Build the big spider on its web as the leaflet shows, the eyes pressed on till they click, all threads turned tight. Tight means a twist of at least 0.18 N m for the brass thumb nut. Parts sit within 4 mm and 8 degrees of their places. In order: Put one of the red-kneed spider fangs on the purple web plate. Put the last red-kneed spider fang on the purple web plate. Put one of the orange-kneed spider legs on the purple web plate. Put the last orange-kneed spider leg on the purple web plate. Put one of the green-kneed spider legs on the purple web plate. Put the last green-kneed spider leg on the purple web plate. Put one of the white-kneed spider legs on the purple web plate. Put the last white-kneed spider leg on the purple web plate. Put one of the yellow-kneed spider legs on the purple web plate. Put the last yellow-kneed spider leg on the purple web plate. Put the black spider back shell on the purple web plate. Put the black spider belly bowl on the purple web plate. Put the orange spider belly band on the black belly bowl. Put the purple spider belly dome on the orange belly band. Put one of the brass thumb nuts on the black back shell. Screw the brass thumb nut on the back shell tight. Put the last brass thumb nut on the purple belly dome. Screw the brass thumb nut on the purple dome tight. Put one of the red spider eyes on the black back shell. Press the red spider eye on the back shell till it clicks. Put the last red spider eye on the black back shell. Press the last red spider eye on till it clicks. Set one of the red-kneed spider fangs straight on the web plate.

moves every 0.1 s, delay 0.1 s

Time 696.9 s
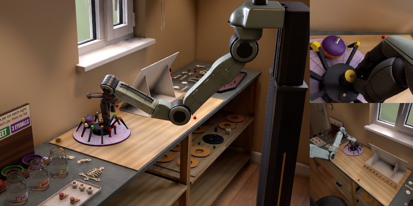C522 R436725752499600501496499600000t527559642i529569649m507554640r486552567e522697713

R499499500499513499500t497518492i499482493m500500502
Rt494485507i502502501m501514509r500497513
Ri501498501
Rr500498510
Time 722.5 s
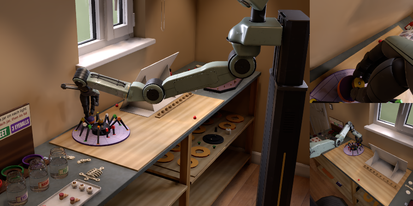C522 R413721767499600500509500600021t519534649i530573651m508574650r486551567e498681722

R501502499500475500500t499499500i500500499m500501500
R501501499500471500500t500496500i500502499m500504500
R501500499500467500500i499503500m500504500
R500500500500465500500t500498499i499502499
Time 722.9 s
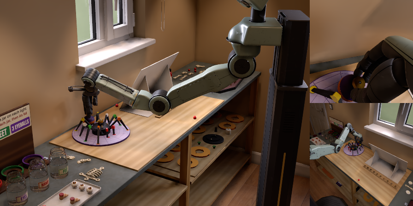C522 R413721766500600500467500594027t519531649i530577650m508578650r486551567e506694723

R500500501500464500500t500501500
R500500501499463500500i500501500m500501500r500499501
R501500501499463500500i501502500r500498506
R501500501499464501500r500498509
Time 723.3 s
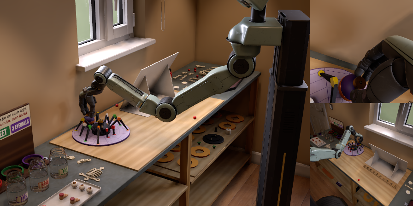C522 R413722766501600500422501562028t519532649i530578650m508579650r487550569e513702729

R500500501499464501500r500498509
R500500501499463500500r500499506
R500500502499463500500r500500504
R500499502499464501500t500501500
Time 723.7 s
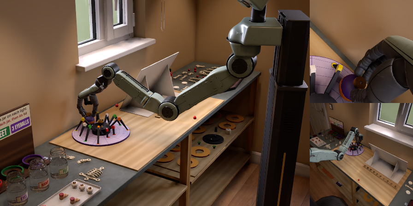C522 R413722766501600500402501518028t519532649i530579650m508580650r487548578e515700737

R500499501499464501500
R501500501499464500500m501499500
R500499501499466500500t500504500i500497500m501495500
R500499501499469500500t500505500i500496500
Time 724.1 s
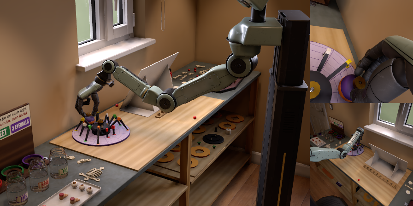C522 R413722767500600501409500459026t519534649i531579650m508578650r487549580e511690746

R501499500499474500500t500505500i500496500m500494500
R500499500499485500500t500500499i500496501m500499500
Ri500496500
Rt499500500i500495500
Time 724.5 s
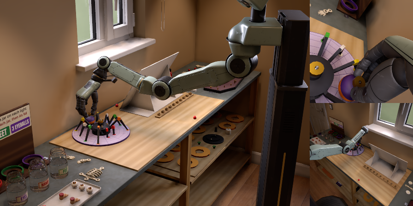C522 R413722767500600500422500438021t520535649i531575650m509575651r487549580e508681750

Rt500504499i500498499m499497499
R501500500500503500500t500509498i499497499m499494498r500500498
R501500501500513500500r500500496
R501500500500523500500t501509498i499496499
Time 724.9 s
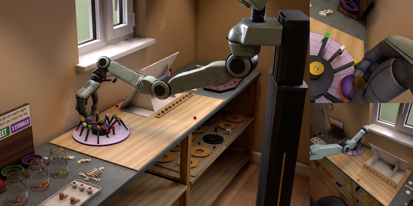C522 R413722767500600500417500445019t519536648i531574650m508575650r487549578e509685749

R501500500501530500500t501509498i499495498m500494498r500500496
R500500500501534500500t502511498r500500497
R500500500500536500500t502512497i499494498m500493497r500500497
R500500500500536500500r500501497
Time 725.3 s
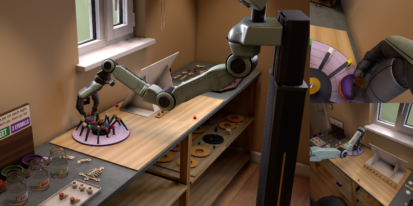C522 R413722767500600500400500491018t519537648i530573650m508574650r487549573e515698741

R500500500500536500500r500501497
R500500499501536500500r500501497
R500500499501536499500
R500500499500536499500r500501497
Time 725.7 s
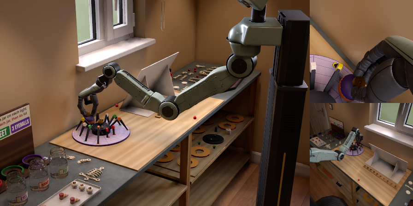C522 R413722767500600499408500539018t520537648i531573650m508574650r487550570e515703732

R500500499500537500500
R500500499501537500500
R500500499501536499500
R500499499501536499500
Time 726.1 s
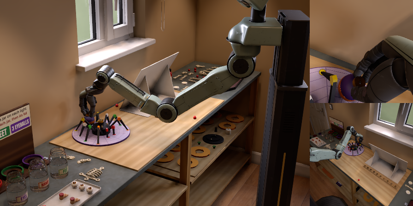C522 R413722766499600499448500586018t520537648i531573650m508574650r486551567e510699725

R500499499500536499500
R500499499500534499500
R500499499500531500500
R500499499500525500500
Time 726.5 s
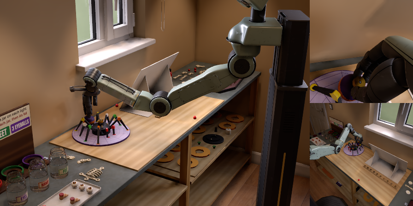C522 R413722766500600499492501600018t520537648i531574650m508574650r486551567e501686722

R500499499500520499500
R499499500500519499500
R500499500t501506499i499496499m500496499
R500499499500496500500t500501500i500499500m500499500
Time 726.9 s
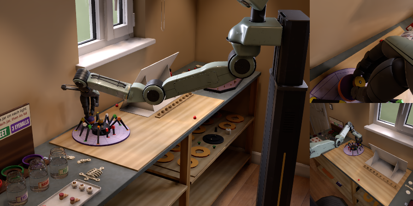C522 R413722766500600500523500597018t519537648i531573650m508575650r486551567e495673722

R500499500500485500500t500499500i500501500m500501500
R501500500500482500500
R501500500500479501500t500499500i500501500m500501500
R500500500500474500500i500501500m500501500
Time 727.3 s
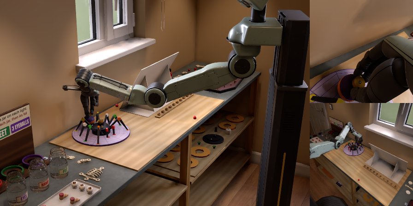C522 R413722766500600500502500600021t520535649i531576650m508576650r486551567e501686722

R501500500500470500500t500497500i500503500m500503500
R501500500500467500500i500503499
R501501501500464500500
R500501501499464500500t500500499m500501500r500499502
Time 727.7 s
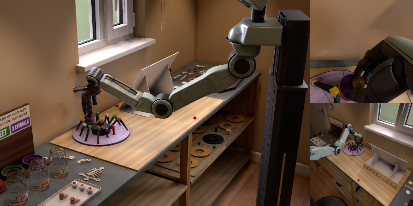C522 R413721766500600500449500586027t520533649i531579650m508579650r486551567e509698725

R500501501499464500500t500501500r500499506
R500500500499463501500r500499508
R501500500499463501500t500500501m500500499r500499507
R501500501499464500500r500499506
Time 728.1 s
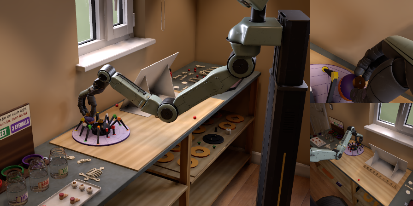C522 R413721766500600500411500546027t520533649i531579649m508579650r487549575e515703732

R500501501499464500500r500499504
R499500501499464500500
R500500501499464500500r500500501
R500500501499463500500
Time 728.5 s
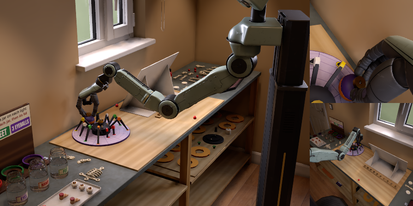C522 R413721767500600501400500500027t520533649i531579649m508579650r487548579e515698740

R500500501499464500500t500504499m500499500
R500500501499468499500t500507499i500497500m500496500
R500500500499471499500
Rt500499500i500497500m500496500
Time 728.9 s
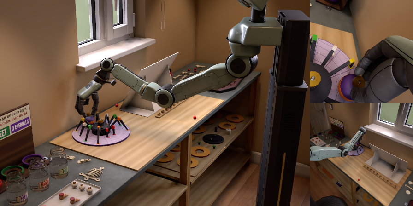C522 R413722767501600501413501450022t520537649i531578649m508577650r487548579e509685748

R500499500499507500500i500497500m500501500
R500500499500524500500i500496501m500501500
R501500499500532500500t500502499i500501500m500499499
R501500500500535500500t500508498i499499499m500496499r500500499
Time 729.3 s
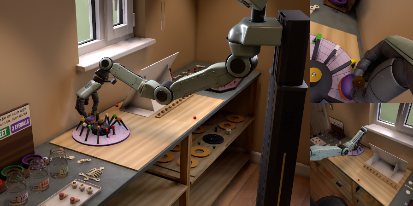C522 R413721767501600500405501470021t520535649i531575650m508577650r487548579e513693745

R500501500500536500500t501512497i499497498m500494498r500500496
R499500499501536500500t501512497i499495498m500494498
R500500499501536500500r500500496
R500500499501537500500r500500497
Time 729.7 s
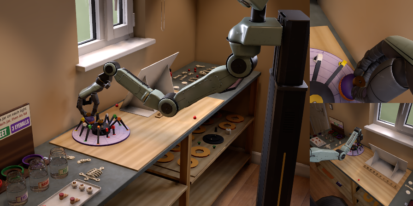C522 R414722767500600499402500517018t519538648i531576649m508575649r487548576e516702736

R499500500501537500500i499495499r500500497
R499500500501536500500r500501497
R499500499501536499500
R499500499500537499500r500501497
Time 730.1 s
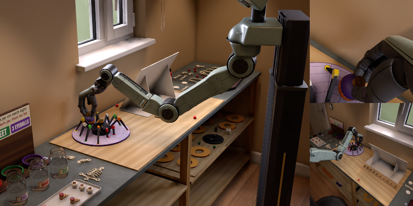C522 R414722766499600499426500567018t519538648i531576649m508575649r487549572e513701727

R499500500500536499500
R499500500501536499500t502511497r500501497
R499500500501535499500
R500499500501534499500
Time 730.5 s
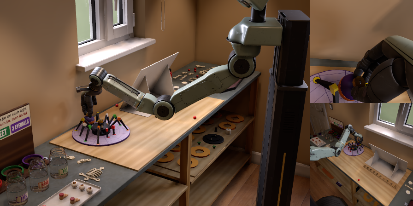C522 R413722766499600499472501596018t519538648i531575649m508575649r487550569e504692722

R500499500500529499500r500501499
R499500500500523499500
R500500500500520499500
R500499500500518500500t502510498i499496499
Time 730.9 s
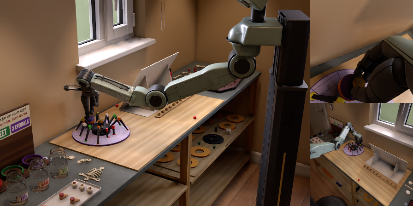C522 R413722766499600499513501599018t519538648i531575650m508575649r487551567e496677722

R500499500500505500500t501504499i500498499m500498499
R500500500500490499500t500499500i500501500m500501500
R500500500500483500500
R500500500500481500500m500501500
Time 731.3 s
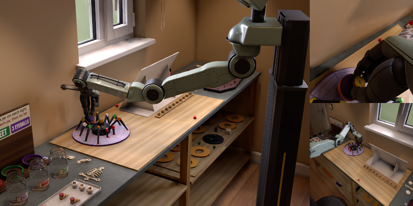C522 R413722766500600500513500599021t520536648i531577650m508575649r487551567e498680721

R501500500500477500500t500499500i500501500m500501500
R501500500500472500500t500498500i500502500m500502500
R501500500500468500500m500502500
R500500500500466500500i500501500
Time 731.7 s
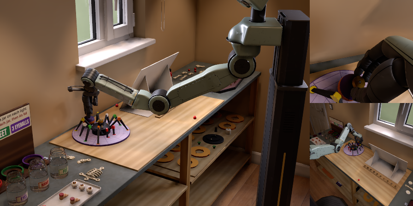C522 R413722766500600500475500597024t519535648i531578650m508577649r487551567e506694723

R500501501500464500500i500499500
R500501501499464500500i500499500m500501500r500498505
R501500501499464500500t500499500i500501500r500499506
R501500501499464501500r500499506
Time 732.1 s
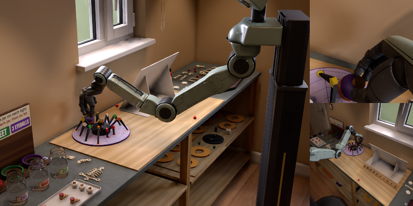C522 R413722766501600500429501570025t519534648i531578650m508578649r487550570e513702728

R500500500499464501500r500499507
R500501500499463500500r500499506
R500501501499463500500m500501500r500499505
R500501501499464500500
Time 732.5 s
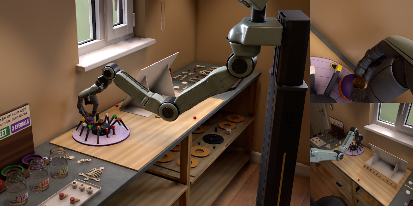C522 R413722766500600501402500521027t519534648i531579650m508579649r487549578e516701737

R500500501499464500500
R500500501499464499500
R500500501499465499500t500502500i500498500m500497500
R500499500499468500500t500504500i500496500m500496500
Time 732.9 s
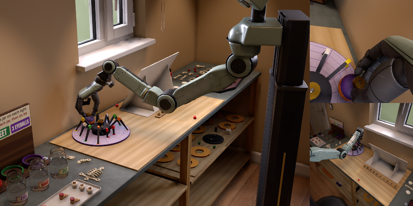C522 R413722767500600501406501467027t519534648i531579650m508580649r487548580e512691746

R500499500499473500500m500496500
R501499500499483500500t500499500i500496500m500496500
Ri500501500m500496500
Rt500499500i499500500m500501500
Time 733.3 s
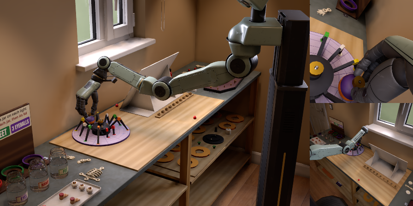C522 R413722767500600500422500438021t519535648i531576650m508575650r487548580e508682750

Rt500505499i499498499m500499499r500500499
Rt501510498i499495499m500497498r500500496
Rt501513497i500493498m500495498
R500500500t501509498i500495499r500500496
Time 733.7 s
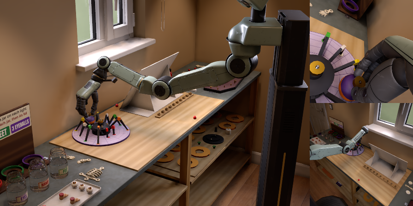C522 R413722767500600500422500438018t519538648i531575650m508575649r487549576e508682750

R500500500500508500500r500500497
R500500500500520500500i499495499r500500497
R500500500500528500500t501509498i499494499m499495499r500500497
R500500500500532500500t501510497i499494498r500501497
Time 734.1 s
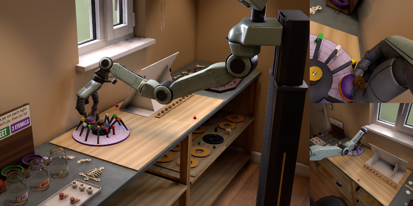C522 R413722767500600500408500460018t519538648i531575650m508574649r487549573e512690746

R500501500500535500500t501511497i499494498r500501497
R500501499501536500500i499493498m500494498r500501497
R500500499501536500500r500501497
R500500499500537500500
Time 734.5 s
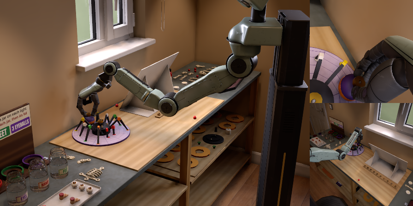C522 R413722767500600500401500513018t519538648i531575650m508574649r487550569e516701737

R500500499500537499500
R500501499501536499500r500502499
R500501499501536499500
R500500499501536499500
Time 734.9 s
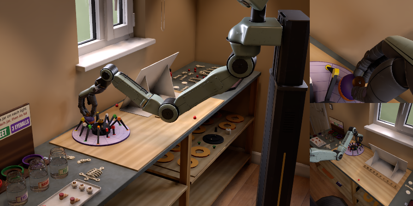C522 R413722766500600499423500564018t519538648i531575650m508574650r487552567e514702729

R499500499500537499500
R499500499500537499500
R500500499501536499500
R500500499501535499500
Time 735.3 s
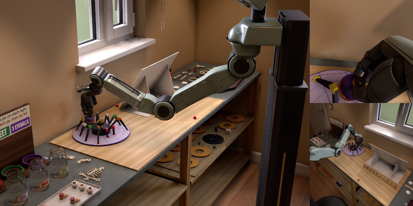C522 R413722766500600499469500595018t519537648i531575650m508573649r487552567e506694723

R500500499500533500500t502512497
R500500500500527500500
R499500500500521499500
R499500500500518499500
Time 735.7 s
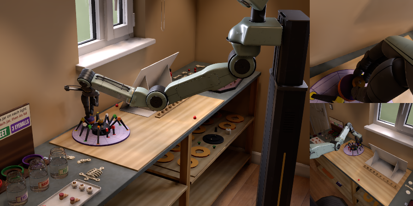C522 R413722766500600500514500599018t519537648i531575650m508573649r487552567e498680721

R500500500500516500500t502509498i499495499m500496499
R500500500500504500500t501504499i500498499m500498499
R500500500500490500500t500499500i500501500m500501500
R500500500500483500500
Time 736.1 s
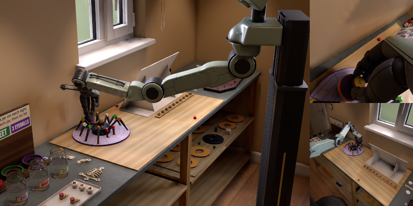C522 R413722766500600500517500599019t520537648i531576650m508574650r487552567e496677721

R500500500500481500500i500501500m500501500
R500500500500477500500t500499500i500501500m500501500
R500500500500472500500t500497500i500503500m500503500
R500501500500469500500m500503500
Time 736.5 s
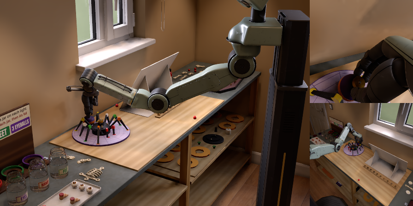C522 R413722766500600500481500598023t519535648i531577650m508576650r487552567e504691722

R500501500500466500500
R501500501499464500500t499500500m500502500r500499502
R501500501499464500500t500500501r500498506
R501500501499464500500
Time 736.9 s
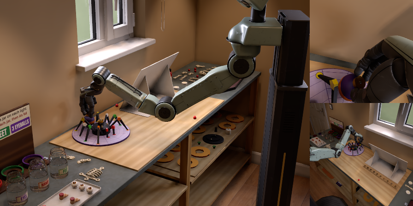C522 R413722766501600500429500570027t519533649i531579650m508579650r487550571e512701727

R500501501499463500500r500499506
R500500501499463501500r500499506
R500500501499464501500t500500499r500499506
R500500501499464500500r500499504
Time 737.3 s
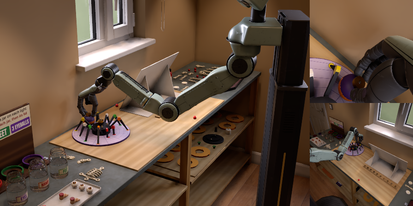C522 R413722767500600500404500528027t519533649i531579650m508579650r487549578e516702735

R500501500499464500500
R500501500499464500500
R500500501499464500500
R500499501499465500500t500502500i499496500m500497500
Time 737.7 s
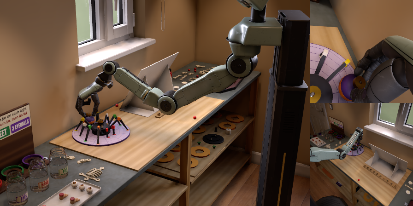C522 R413722767500600501404500473027t519533648i531579650m508579650r487549579e513695744

R501500501499468499500t500504500i499495500m500495500
R500499500499474499500i500495500m500495500
R500499500499494500500t500503501i500499500m500495500
R501500500499516500500t500499500m500495500
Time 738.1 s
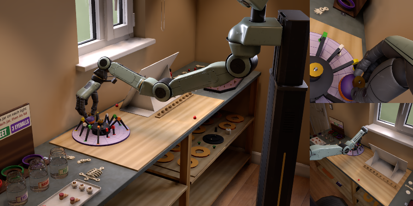C522 R413722767500600500417500444020t519536649i531576650m508574650r487549579e509684749

R501501499500528500500m500498500
R501501499500533500500t501505499i499496499m500498499
R501501500500536500500t502511497i499493498m500496497r500500497
R501500500500537500500t502514497i499492498m500493497
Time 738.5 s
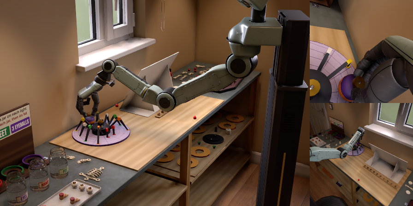C522 R413722767500600499401500488019t519536649i530575650m508574650r487549579e514697742

R500500499501537499500r500500496
R500500499501537499500r500500497
R500500499501537500500r500500497
R500500499501537500500r500500497
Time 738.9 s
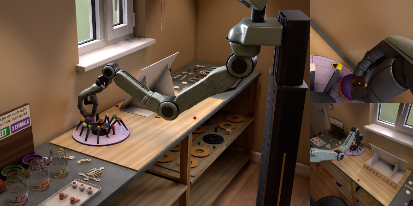C522 R413722767500600499412500548018t519537649i531574650m509574650r487549574e515703733

R500500499501537500500r500501497
R500500499501537500500
R500500499500537499500r500501497
R499500499500537499500
